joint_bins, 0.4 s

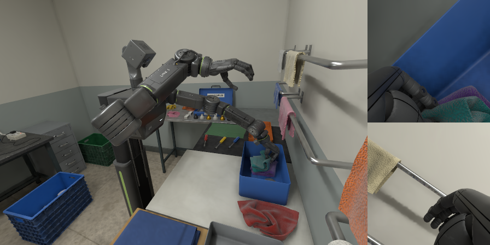R joints 109 46 -73 113 48 -74 70, 574 -120 1343, 60 18 -78, 79 0 61, 44, tips 13 11 104, 18 68 105, 3 67 105, -10 68 102, -23 70 92. L joints 77 15 -101 40 74 -43 36, 711 159 867, -9 0 -100, -100 0 9, 4, tips 9 -26 105, 20 -41 105, 4 -45 107, -11 -40 103, -23 -40 92. Torso joints 759. Base. Camera 618 -715 1447, -38 84 -38, 92 38 -9

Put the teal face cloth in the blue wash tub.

127 129 128 129 127 128 129 140 128 128 128 128 128 128 128 128 128 128 128 128 128 128 128 132 136 113 147 116 141 154 89 127 155 134 129 102 134 128 108 130 128 109 129 127 109 128 130 128 128 128
